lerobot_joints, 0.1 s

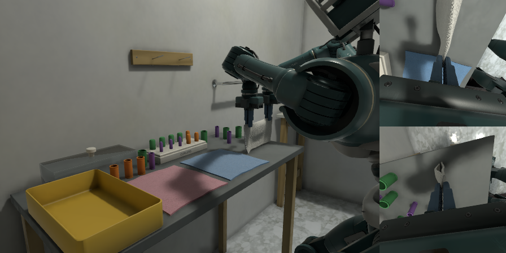R joints -42 136 30 96 -57 67 115, 475 -321 129, 0 0 -100, -100 -6 0, 5. L joints 110 -14 -110 59 -60 80 -21, 461 -130 127, -1 0 -100, -100 -4 1, 4. Torso joints 289. Base. Camera -150 817 345, 71 -68 -20, -70 -72 -2
{"right_j1.pos": -42.4, "right_j2.pos": 136.4, "right_j3.pos": 29.6, "right_j4.pos": 96.0, "right_j5.pos": -57.5, "right_j6.pos": 67.4, "right_j7.pos": 114.6, "right_grip.pos": 4, "left_j1.pos": 109.8, "left_j2.pos": -13.9, "left_j3.pos": -110.1, "left_j4.pos": 59.1, "left_j5.pos": -59.8, "left_j6.pos": 80.3, "left_j7.pos": -20.7, "left_grip.pos": 4, "t1.pos": 289.0, "forward.pos": 0.0, "left.pos": 0.0, "turn_left.pos": 0.0}

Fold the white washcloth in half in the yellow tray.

{"right_j1.pos": -41.4, "right_j2.pos": 135.4, "right_j3.pos": 32.3, "right_j4.pos": 95.7, "right_j5.pos": -57.9, "right_j6.pos": 71.0, "right_j7.pos": 115.7, "right_grip.pos": 0, "left_j1.pos": 111.6, "left_j2.pos": -13.4, "left_j3.pos": -108.9, "left_j4.pos": 59.1, "left_j5.pos": -58.9, "left_j6.pos": 82.1, "left_j7.pos": -21.0, "left_grip.pos": 0, "t1.pos": 289.3, "forward.pos": -0.2, "left.pos": 0.0, "turn_left.pos": 0.0}
